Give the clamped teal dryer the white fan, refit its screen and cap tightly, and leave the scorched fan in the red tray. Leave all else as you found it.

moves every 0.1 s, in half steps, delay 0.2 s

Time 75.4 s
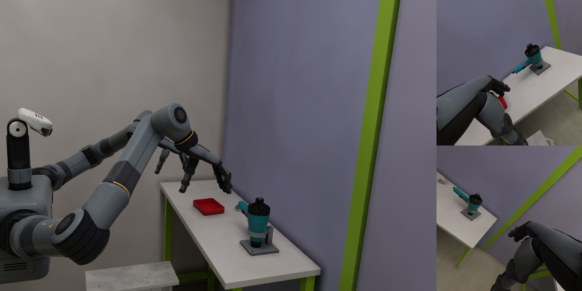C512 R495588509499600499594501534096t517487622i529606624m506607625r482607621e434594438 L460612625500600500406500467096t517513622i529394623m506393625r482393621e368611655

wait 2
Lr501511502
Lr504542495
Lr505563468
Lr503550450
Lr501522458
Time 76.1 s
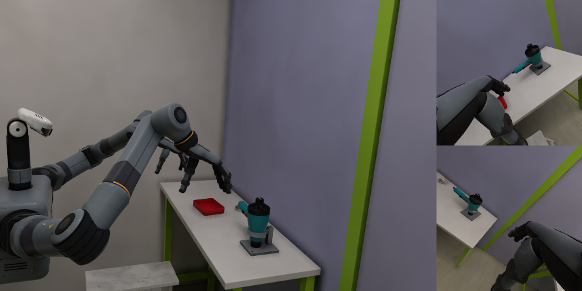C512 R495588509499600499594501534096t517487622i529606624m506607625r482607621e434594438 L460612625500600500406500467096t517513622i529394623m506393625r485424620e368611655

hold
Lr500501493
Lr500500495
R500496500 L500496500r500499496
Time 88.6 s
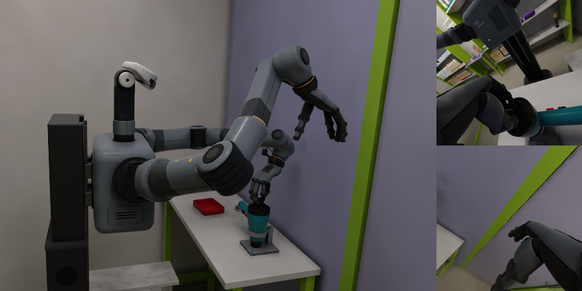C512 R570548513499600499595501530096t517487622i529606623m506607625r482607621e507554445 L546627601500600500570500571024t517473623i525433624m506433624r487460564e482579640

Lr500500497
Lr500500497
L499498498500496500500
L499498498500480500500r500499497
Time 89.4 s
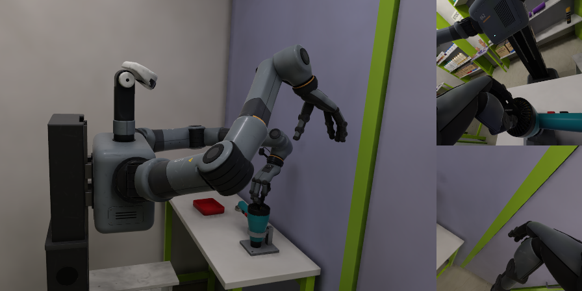C512 R570548513499600499595501530096t517487622i529606623m506607625r482607621e507554445 L545627601500600501559500581023t514473623i525434624m506432624r487459557e479580643

L502498499499390498500r500499499e419474562
L502498499499390498500m500520491
L503498501499394498500
L503498501499402498500
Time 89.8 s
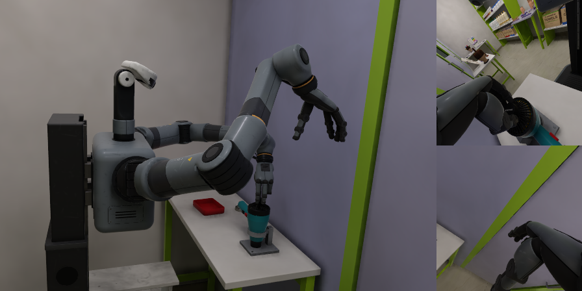C512 R569548513499600499595501530096t517487622i529606623m506607625r482607621e506554444 L545627601500600501499499600023t516472623i525434624m506433624r486458557e464577657

L504498500499410498500e460468513
L504498500499414498500
L504498500499414498500e491502504
L504498500499412498500
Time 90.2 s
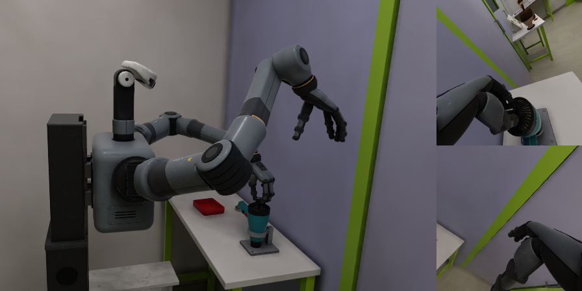C512 R569548513499600499595501530096t517487622i529606623m506607625r482607621e506554444 L545627600499600501425499566022t518473623i525433624m506434624r486457556e452570662

L504498500499406498500
L504496500501398497500
L505496502501392497500
L505496502501390497500e576504458
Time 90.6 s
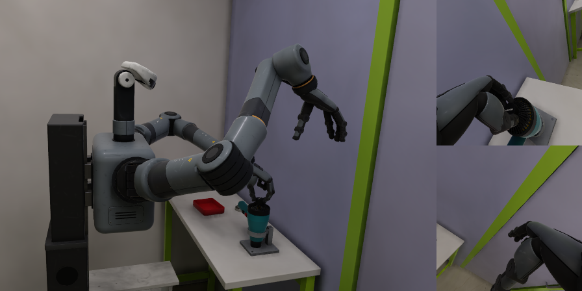C512 R569548513499600499595501530096t517487622i529606623m506607625r482607621e507554445 L545627600499600500400499506022t518473623i525433624m506434624r486457556e453571662

L505496502501392497500
L505496502500392500500t503466486i499516495m500517493e582500436
L503496501500394500500t502473490i499512496m500514494e572466431
L503496501503394501500t502478493i499509498m500511496e564434422
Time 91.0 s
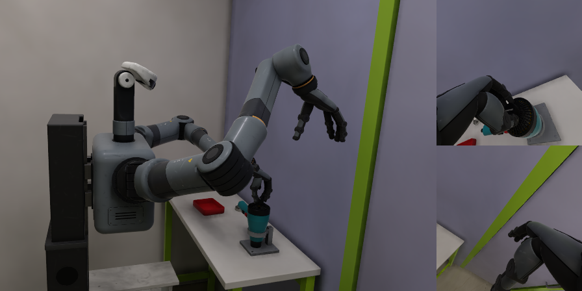C512 R569548513499600499595501530096t517487622i529606623m506607625r482607621e507555445 L546627600500600499426500433022t518473623i525434624m506434624r486457556e468574654

L503496501503394501500t501482494i500507498m500510496e555422414
L501494502500398500500t501484496i500506499m500508497e543422412
L500494500500416500500t502486497i500505499m500508497e528438427
L500494500500440500500t502489498i500504499m500507498e518460446
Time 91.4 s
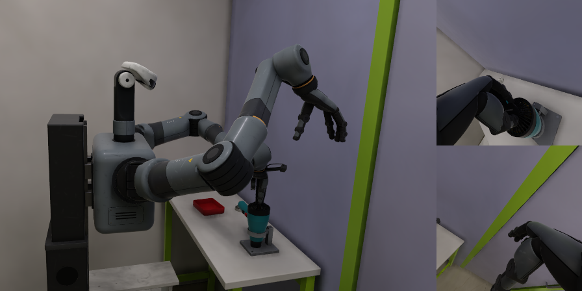C512 R570548513499600499595501530096t517487622i529606623m506607625r482607621e507554445 L546627600500600500485500401023t517473623i525433624m506433624r486457556e481563638

L500494500501468502500t501496499i500502499m500503499e510474464
L499494498499486503500t500500499i500500499m500500499
L499496498498496501500t500501500i500499500m500499500
L499496498500502500500t500501500i500498500m500499500
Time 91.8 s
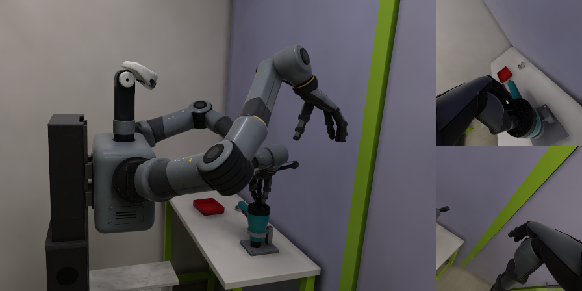C512 R570548513499600499595501530096t517487622i529606623m506607625r482607621e507554445 L546627601500600501540501409025t516474624i525433624m506432625r486457556e485553626

L499498498500520500500t500502500i500498500m500498500e493488503
L499500498500542500500t500506500i501495500m500495500r500501502
L500500500500570500500t500506500i501494500m500493499r500501505
L498500501500594500500m500496499r500503506
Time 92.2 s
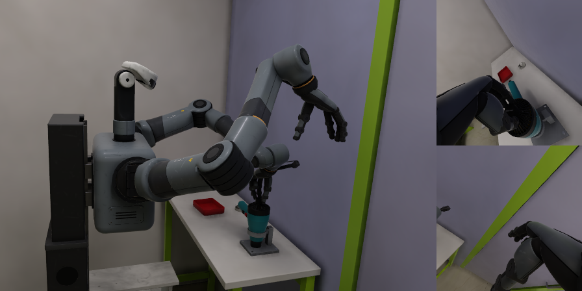C512 R570548513499600499595501530096t517487622i529606623m506607625r482607621e507554445 L546626601500600500540500408029t516476623i526431624m506430625r486457556e485552626

L498500501500604500500t501502500r500502506e450478558
L498500501500606500500r500501505
L498500501500606500500r500500504
L497502499500606500500e429502566
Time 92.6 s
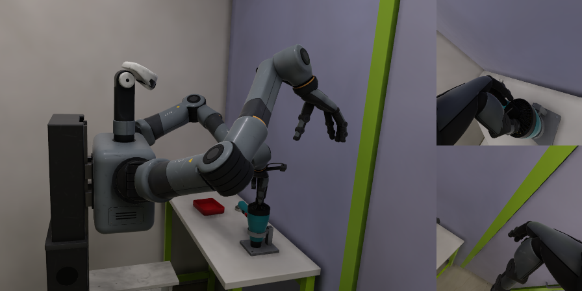C512 R570548513499600499595501530096t517487622i529606623m506607625r482607621e507554445 L546626600500600500474500403040t516482623i526425624m506424624r487460562e477548636

L498500501500606500500
L499500503500606500500
L499502503500606500500e434512545
L497502503500604500500
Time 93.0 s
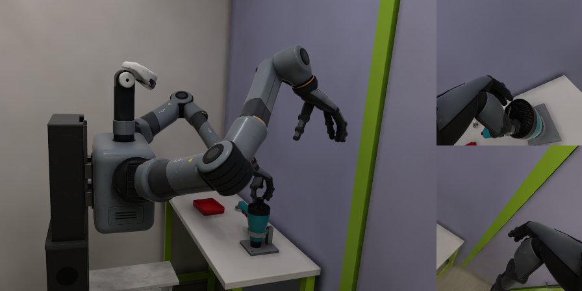C512 R570548513499600499595501530096t517487622i529606623m506607625r482607621e507554445 L546626600499600500413500451041t517482623i526424624m506424624r487460566e462548650

L499500503498588501500
L501500504499572503500
L503500503499566503500
L501500502500566500500
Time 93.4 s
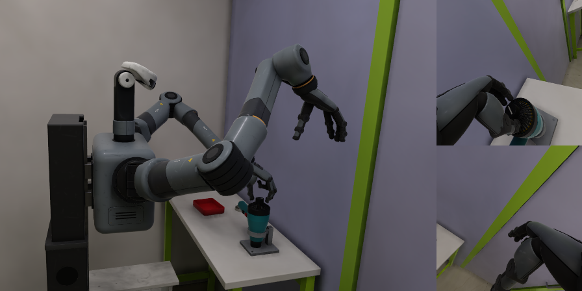C512 R569548513499600499595501530096t517487622i529606623m506607625r482607621e507554445 L545627600500600501403500524041t517482623i526424624m506424624r487460566e451550657

L500500500500566500500e513536510
L498500501500566500500e519562516
L499502503501576502500e530578512
L499500503501592502500
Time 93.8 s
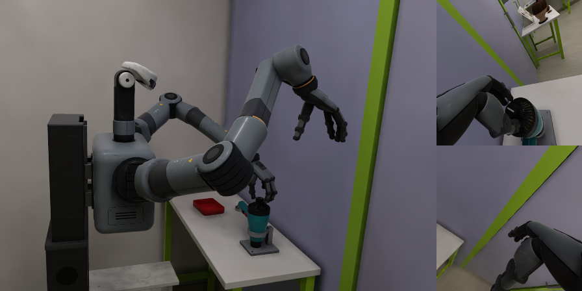C512 R570548513499600499595501530096t517487622i529606623m506607625r482607621e507554445 L546626600500600501425499566041t517482623i526424624m506424624r487460566e453553657

L498500501499602503500
L499500498498608501500
L500502500500608500500
L500500500503608501500
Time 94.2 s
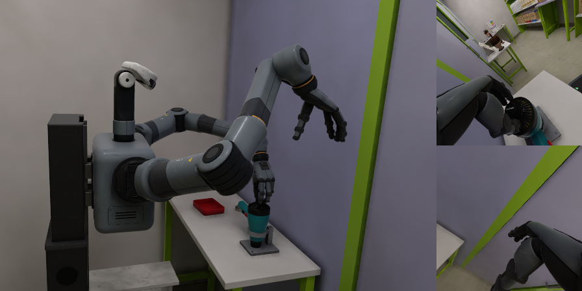C512 R570548514499600499595501530096t517487622i529606623m506607625r482607621e507554445 L545626601500600500480500598041t517482623i526424624m506424624r487460566e462567657

L500500500503594501500e573514433
L502500499503572501500t500490499i500504500m500504500r500499499
L500500500503544501500t500498500i500501500m500501500r500500501
L498500501503522501500t500494500i499506500m500506500r500500501
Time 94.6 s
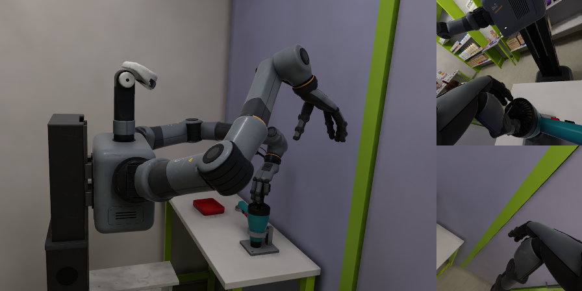C512 R570548513499600499595501530096t517487622i529606623m506607625r482607621e506554445 L545626601500600499554501584041t517482623i526424624m506424624r487460566e478574644

Lt500492500i499510500m500510500
Lt500490500i499511500m500511500
L500500500502500499500t500496499i500501500m500500499r500500499
Lt502481494i500506498m500505497r500500498
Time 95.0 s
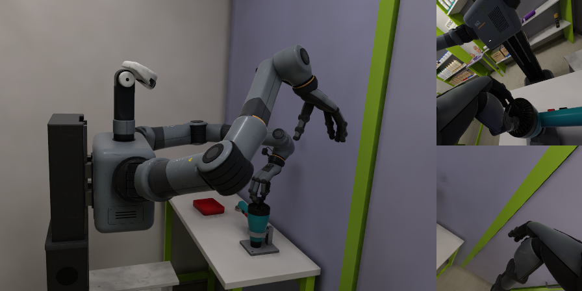C512 R570548513499600499595501530096t517487622i529606623m506607625r482607621e506554444 L546627601500600499570501571028t517475623i526431624m506431624r487460567e482574640

Lt504467487i499513495m500512494r500500497
L500500500500490500500t505465485i499516494m500515494r500500497
L497498499500470500500t505464484i498520493m500519493r500500497e483494522
L497498499500444500500r500500497
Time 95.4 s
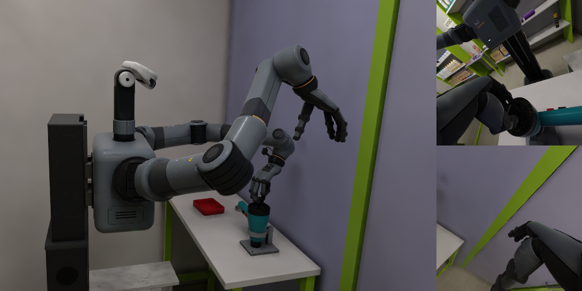C512 R570548513499600499595501530096t517487622i529606623m506607625r482607621e506554445 L546627601500600500570500571023t516472623i525433624m506432624r487460565e482574640

L497498499500416500500r500500497e445486558
L499498498499400498500t505464484r500500497
L499498498499394498500e419470562
L501498497499394498500r500499498
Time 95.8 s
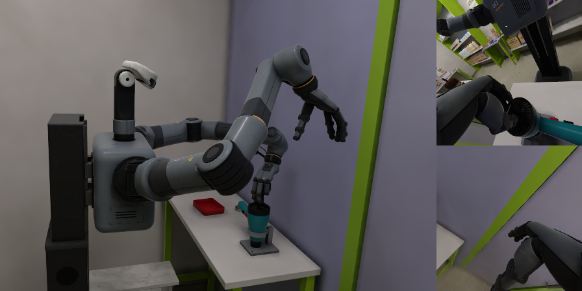C512 R570548513499600499595501530096t517487622i529606623m506607625r482607621e506554445 L545627601499600501537500593022t516472623i525433624m506433624r487460561e475572648

L502498499500392500500e424452536
L502498499499400498500e437444520
L504498500499412498500r500499498
L504498500499422498500
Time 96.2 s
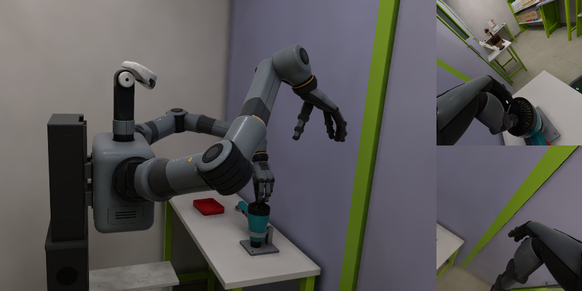C512 R569548513499600499595501530096t517487622i529606623m506607625r482607621e507554445 L545626601499600501460499592022t516472623i525433624m506433624r487459558e458565658

L504498500499426498500
L504498500499428498500
L504498500499426498500e503516503
L504498500499416498500
